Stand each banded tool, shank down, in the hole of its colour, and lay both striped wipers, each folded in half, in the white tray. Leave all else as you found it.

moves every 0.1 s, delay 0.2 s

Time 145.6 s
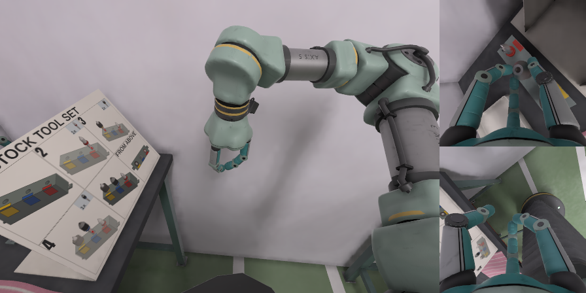C537 R504577333494599516539517409024t500457646i507504647m492504647e577527332 L371583344518574565593508464027t500539657i512499647m486495647e364539235

L502511499
L502508499e501502505
L502504499
L502503499
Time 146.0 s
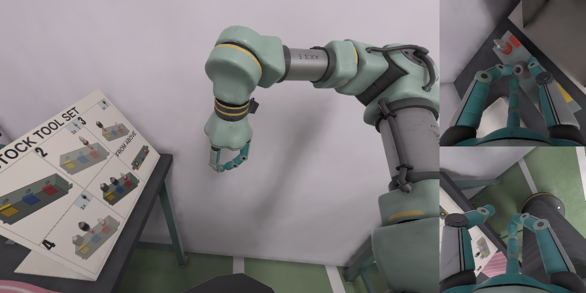C537 R504577333494599516539517409024t500457646i507504647m492504647e577527332 L371589344518574565593508464027t500539657i512499647m486495647e363542235

hold
hold
hold
Lt500510498i508496500m492495500
Lt500509498i507495499m493496499
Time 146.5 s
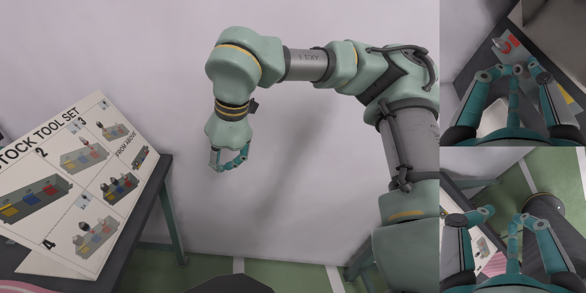C537 R504577333494599516539517409024t500457646i507504647m492504647e577527333 L371590345518574565593508464027t500539657i512498647m487495647e363542235

Lt500509498i505492500m494494499
L501499499t500509497i504493500m495495500
Lt500509496i502496500m499498500
Lt500509496i500499500m501500501
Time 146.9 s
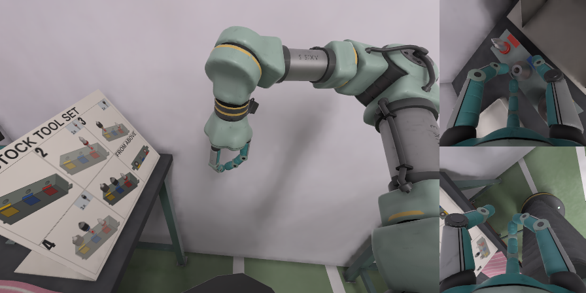C537 R504577333494599516539517409024t500457646i507504647m492504647e577527332 L371591345519574565593508464043t500548655i518492647m481490646e363542235

L501499499t500507496
Lt500500496i499500500
Lt500496497m501500500
Lt500492497
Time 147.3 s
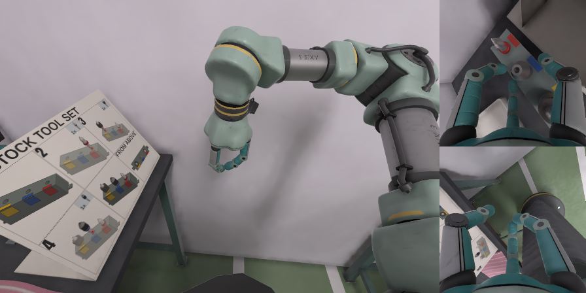C537 R504577333494599516539517409024t500457646i507504647m492504647e577527333 L371591345519574565593508464051t500558650i518490647m481490647e363542235

Lt500494498
Lt500496499
hold
hold
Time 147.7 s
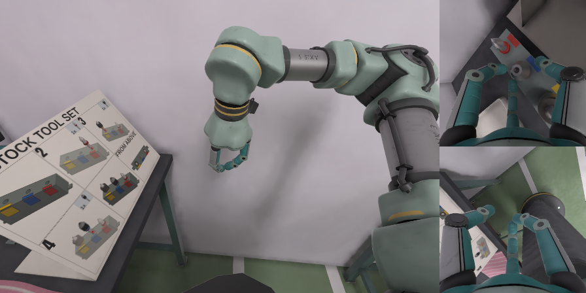C537 R504577333494599516539517409024t500457646i507504647m492504647e577527333 L371591345519574565593508464045t500549647i518490647m481489647e363542235

R501497499 L501497499
R501493499e499496501 L501493499e501495504
R501487499e499489501 L501486499e501489504
R501480499e499481501 L501478499e501481504
R501473499e499475500 L502472499e501475504
R501467499e499471499 L502467499e501472504
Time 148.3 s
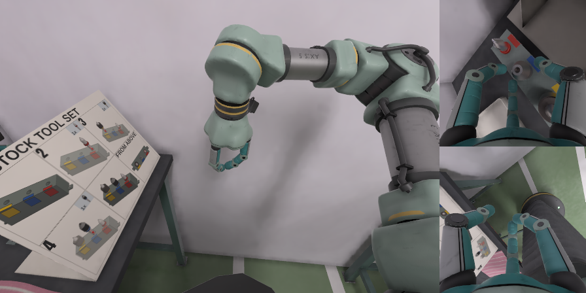C537 R504576333494599516539517409024t500457646i507504647m492504647e577527332 L371591344519574565593508464045t500549647i518490647m481489647e363542235

R501468499e499472500 L502467499e501473504
R501468499e499472500 L501467499e501473504
R501472499e499474501 L501472499e501474504
R501472499e499474501 L501472499e501474504
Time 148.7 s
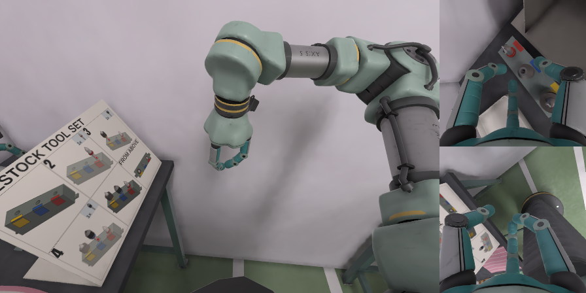C537 R504575333494599516539517409024t500457646i507504647m492504647e577526332 L371589345519574565593508464045t500549647i518490647m481489647e363541235

R501472499e499474501 L501472499e501474504
R501471499e499473501 L501471499e501473504
R501471499e499473501 L501471499e501473504
R501471499e499473501 L501471499e501473504
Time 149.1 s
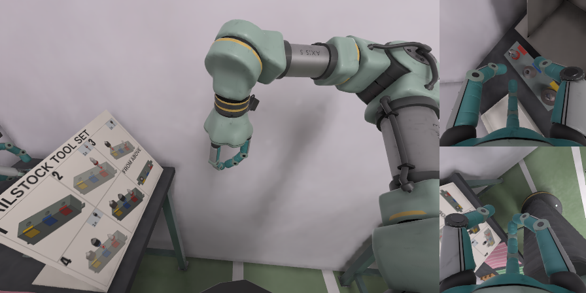C537 R504575333494599516539517409024t500457646i507504647m492504647e577526332 L371589345519574565593508464045t500549647i518490647m481489647e363542235

R501471499e499473501 L501470499e501473504
R501472499e499473501 L501471499e501473504
R501471499e499472501 L502470499e501472504
R501470499e499471501 L502469499e501472504
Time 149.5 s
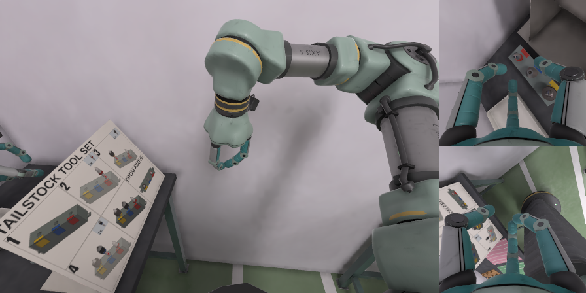C537 R504575333494599516539517409024t500457646i507504647m492504647e577526332 L371589344519574565593508464045t500549647i518490647m481489647e363542235

R501470499e499472501 L502469499e501471504
R501473499e499474501 L501472498e501473504
R501479499e499478502 L501479498e501477504
R502487499 L501486499
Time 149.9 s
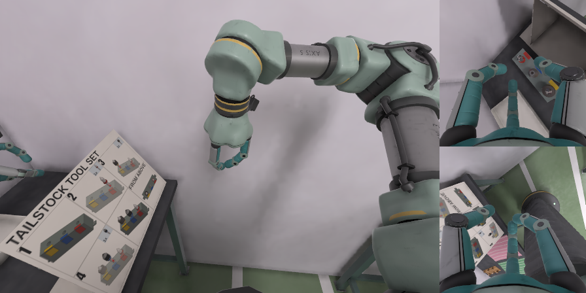C537 R504575333494599516539517409024t500457646i507504647m492504647e577526332 L371589344519574565593508464045t500549647i518490647m481489647e363542235

L501493499
hold
hold
hold
